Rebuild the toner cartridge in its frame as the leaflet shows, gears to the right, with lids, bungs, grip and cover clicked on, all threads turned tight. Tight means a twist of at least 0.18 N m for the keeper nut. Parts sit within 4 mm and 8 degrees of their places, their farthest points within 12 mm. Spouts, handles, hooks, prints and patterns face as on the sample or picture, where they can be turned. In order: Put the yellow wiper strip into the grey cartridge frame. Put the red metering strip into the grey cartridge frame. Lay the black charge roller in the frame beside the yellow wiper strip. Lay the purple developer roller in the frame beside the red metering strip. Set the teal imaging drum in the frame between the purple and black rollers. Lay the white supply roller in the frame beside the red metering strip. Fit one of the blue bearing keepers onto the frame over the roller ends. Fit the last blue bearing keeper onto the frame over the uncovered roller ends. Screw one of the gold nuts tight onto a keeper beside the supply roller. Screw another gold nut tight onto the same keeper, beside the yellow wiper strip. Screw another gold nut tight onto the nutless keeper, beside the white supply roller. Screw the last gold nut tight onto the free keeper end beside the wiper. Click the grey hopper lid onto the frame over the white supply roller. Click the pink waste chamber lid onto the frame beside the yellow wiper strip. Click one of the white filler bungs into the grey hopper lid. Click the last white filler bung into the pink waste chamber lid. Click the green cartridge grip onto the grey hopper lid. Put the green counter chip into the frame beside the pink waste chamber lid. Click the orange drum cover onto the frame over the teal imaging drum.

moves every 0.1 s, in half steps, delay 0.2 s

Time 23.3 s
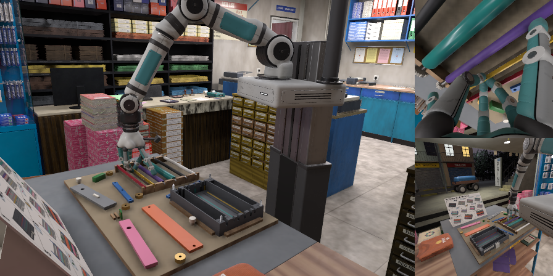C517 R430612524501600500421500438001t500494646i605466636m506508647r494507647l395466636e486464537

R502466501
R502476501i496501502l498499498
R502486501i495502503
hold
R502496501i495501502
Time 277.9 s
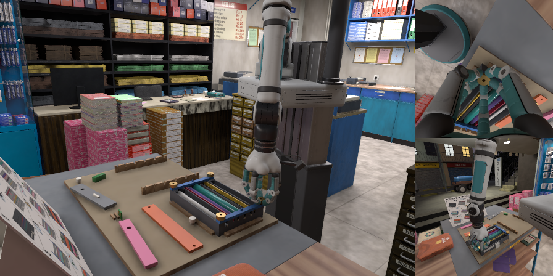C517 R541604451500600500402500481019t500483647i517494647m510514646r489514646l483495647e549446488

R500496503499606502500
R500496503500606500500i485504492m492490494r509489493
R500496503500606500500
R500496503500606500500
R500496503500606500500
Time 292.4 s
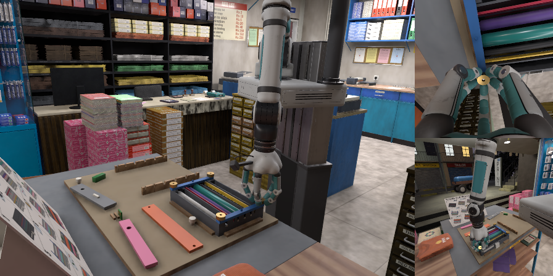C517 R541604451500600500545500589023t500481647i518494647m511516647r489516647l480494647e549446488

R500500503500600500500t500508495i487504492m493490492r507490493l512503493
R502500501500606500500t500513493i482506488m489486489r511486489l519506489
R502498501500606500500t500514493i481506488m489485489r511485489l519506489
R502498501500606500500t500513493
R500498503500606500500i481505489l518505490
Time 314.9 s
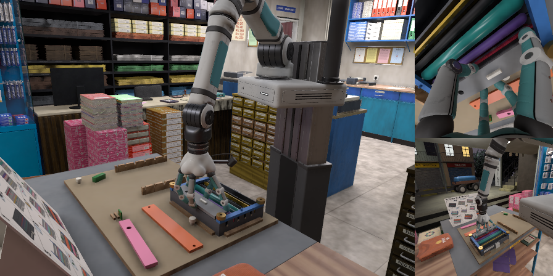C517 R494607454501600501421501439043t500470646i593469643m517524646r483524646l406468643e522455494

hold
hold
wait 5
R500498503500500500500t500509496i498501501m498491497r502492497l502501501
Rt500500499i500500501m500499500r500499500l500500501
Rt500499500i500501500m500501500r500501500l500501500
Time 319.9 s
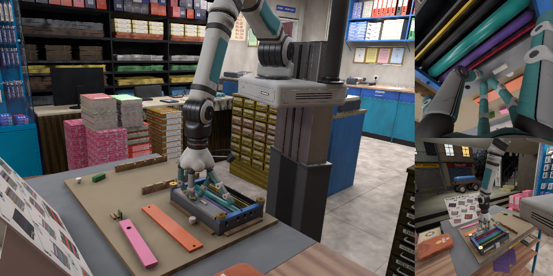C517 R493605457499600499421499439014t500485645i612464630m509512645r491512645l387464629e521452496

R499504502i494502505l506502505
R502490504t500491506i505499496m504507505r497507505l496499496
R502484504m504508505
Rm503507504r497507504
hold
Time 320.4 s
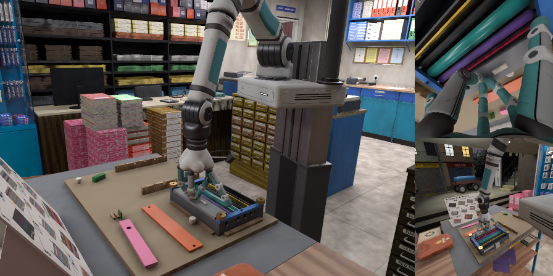C517 R493605457500600500421500439005t500491643i609465633m508508644r493508644l391465633e521452496

hold
R498478499t500498500m501501500r499502500
R491462492t500494500m503504500r497504500
R468468467500502500500t500491500m505507500r495507500
R444486439500504500500t500489500m506509500r494509500
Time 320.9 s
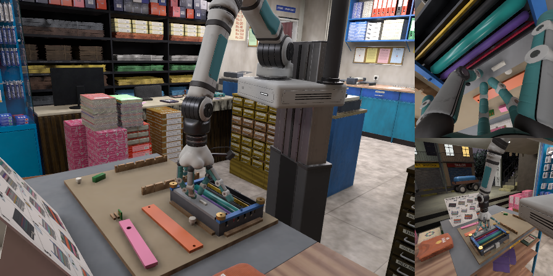C517 R493601456499600500421499439017t500484647i613464629m510513646r490514647l388464629e522450497

R432496423500506500500t500491499m506508500r494508500
R427498419500506500500
R424498419500506500500t500497500
R426498420499506502500
R431502424497506500500
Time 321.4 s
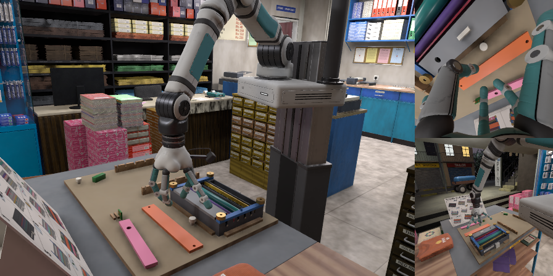C517 R477599438500600501418500442042t500471646i613464629m517523646r483523646l388464629e518458494

R435506428497506500500
R444528439499506502500
R457554452499506502500
R475560473
R489544491
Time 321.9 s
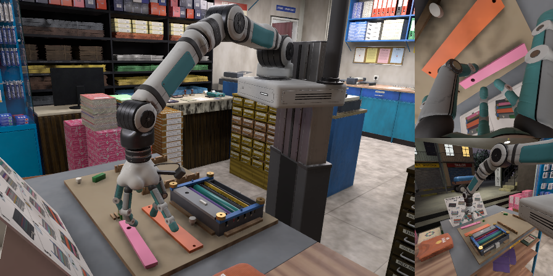C517 R459603419500600501415501447044t500470647i613464629m517524646r483524647l388464629e512482488

R498524499
R502510501
R502502501
hold
hold
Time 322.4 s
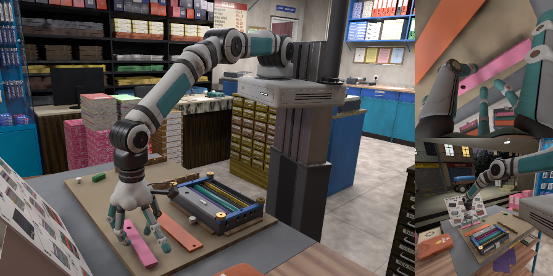C517 R457612416500600500415500448044t500470647i613464629m517524646r483524647l388464629e511498486

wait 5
R505498504
hold
R502496504
R500496503
hold
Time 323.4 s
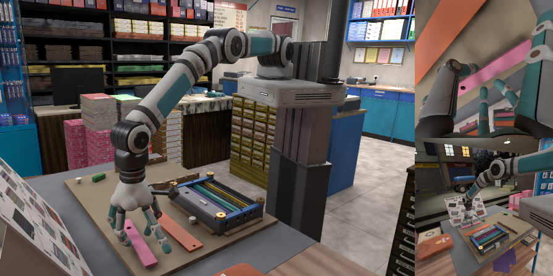C517 R457613416500600500415500448044t500470647i613464629m517524646r483524647l388464629e511497486

R502504504
R502512504
R502514504
R502510501
R502506501
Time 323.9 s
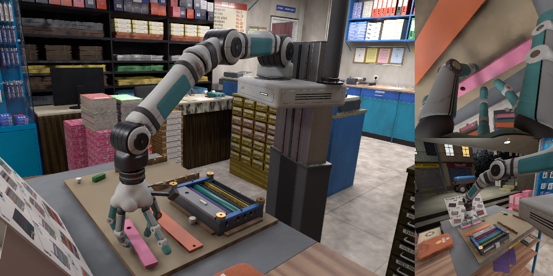C517 R457614416500600500415500448044t500470647i613464629m517524646r483524647l388464629e511499486

hold
hold
hold
Rt500503500m499499500r501498500
Rt500505500m497497500r503496500
Rt500505500
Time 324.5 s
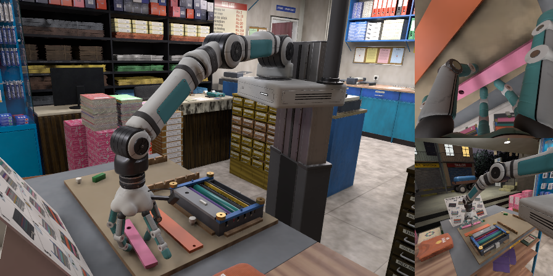C517 R457616416500600500415500448044t500470647i613464629m517524646r483524647l388464629e511501486

Rt500505500m497496500r503496500
Rt500505500m498496500r503496500
Rt500505500m498496500r503496500
Rt500502500m500499500r501499500
Rt500508496i499500501m496495497r504494497l501500501
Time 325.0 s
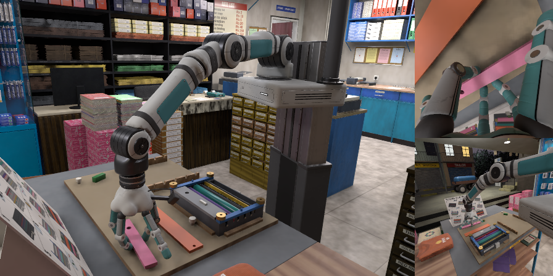C517 R457616416500600500415500448032t500476647i613464629m514520647r486520647l388464629e511501486

Rt500514492i496501504m493490494r507489493l503501503
Rt500518489i492502506m491487492r509486491l506502505
R502496504i493502506l506502505
R502492504t500517491i494502505l506502505
R502484504500498500500i494502505m493487493l506502505
R502466504500488500500i494502505l506502504
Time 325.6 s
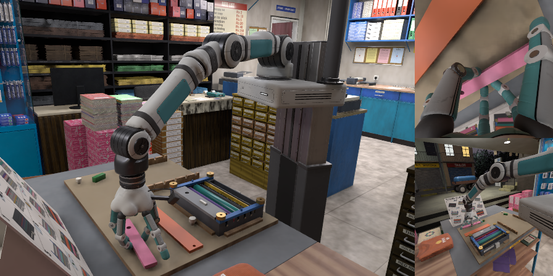C517 R457616416500600500415500448028t500479646i606466635m512519646r488519646l393465634e511501486

R506444508500472500500l506502504
R521424518500448500500r507486493l506502504
R538420533500428500500l507502504
R552436547500420500500l507502504
R560460557500418500500l507502504
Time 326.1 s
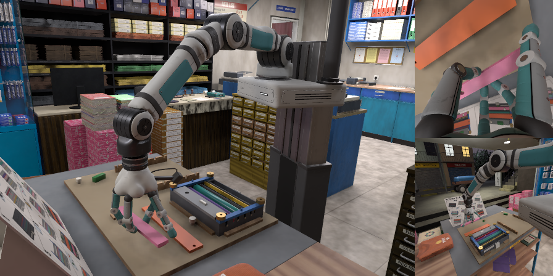C517 R460603418500600500433500426028t500478646i599468641m512519646r488519646l402468640e511488487

R563482559501416498500
R562494556501416498500m494487493l504501502
R561498555500416500500
R559498554500416500500
R559498554502416501500
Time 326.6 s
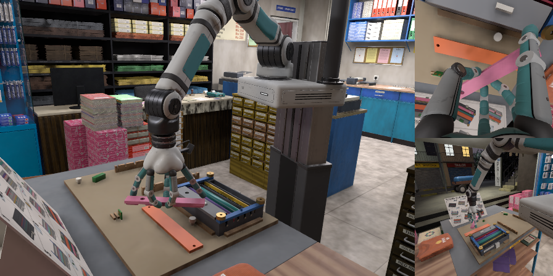C517 R475596433500600499504499400028t500478646i598468641m512519646r488518646l410471645e517463492

R558498552502416501500
R556496554501416498500
R556498554501416498500r506485492
R558498552500416500500
R559498554500416500500
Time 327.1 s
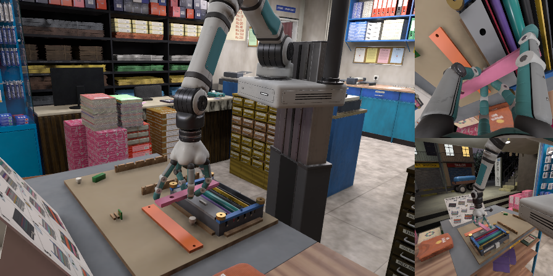C517 R491596447500600500573500432028t500478646i598468641m513519646r488518646l411471645e523451496

R561498555501416498500
R564498558501416498500
R567498560500416500500
R569498564500418500500
R572500567500422500500
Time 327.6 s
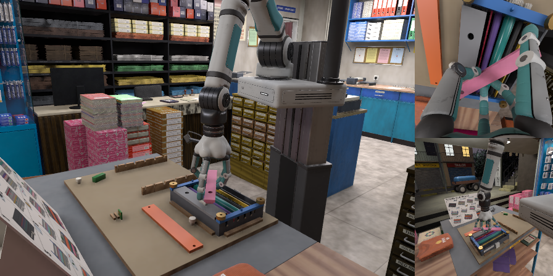C517 R507596461500600500600500504028t500478646i598468641m512518646r487518646l411471645e529443499

R566506562500432500500m495487494
R543518539501454498500
R518526518501476498500
R505520507500490500500
R502508504500496500500
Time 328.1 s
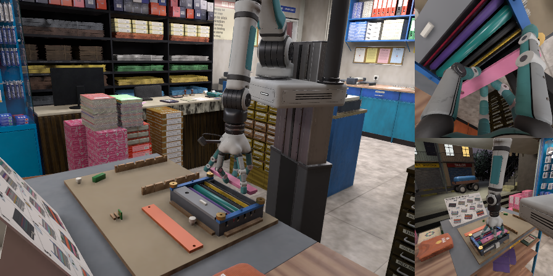C517 R522599475500600500581500558028t500478646i598468641m513518646r487518646l411471645e535438501

R502502501500498500500
hold
hold
R500498503
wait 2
Rm495486493r505485492
R502500501
